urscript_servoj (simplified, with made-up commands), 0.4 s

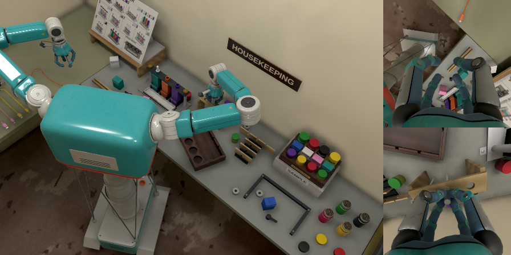R joints 68 93 -72 116 96 -77 39, 385 -416 156, 0 0 -100, 100 0 0, 9, tips 0 -11 124, 11 0 124, 0 12 124, -11 0 124. L joints 103 88 -88 123 -69 84 106, 369 321 270, -1 -1 -100, 60 80 -1, 35, tips 0 24 123, 24 0 123, 0 -24 123, -24 0 123. Torso joints 430. Base. Camera -728 -468 1545, 55 8 -83, 19 -98 4
right: servoj([1.1809, 1.6192, -1.2591, 2.0327, 1.6715, -1.3365, 0.6790])
right: rq_move(236)
right: set_thumb([0.000, -0.011, 0.124])
right: set_index([0.011, 0.000, 0.124])
right: set_middle([0.000, 0.012, 0.124])
right: set_ring([-0.011, 0.000, 0.124])
left: servoj([1.8032, 1.5337, -1.5428, 2.1381, -1.2015, 1.4739, 1.8558])
left: rq_move(184)
left: set_thumb([0.000, 0.024, 0.123])
left: set_index([0.024, 0.000, 0.123])
left: set_middle([0.000, -0.024, 0.123])
left: set_ring([-0.024, 0.000, 0.123])
set_torso([0.430])
set_base([0.000, 0.000, 0.0000])

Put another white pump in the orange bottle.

right: rq_move(255)
right: set_thumb([0.000, 0.014, 0.106])
right: set_index([-0.022, 0.000, 0.096])
right: set_middle([0.000, -0.023, 0.096])
right: set_ring([0.021, 0.000, 0.097])
left: rq_move(185)
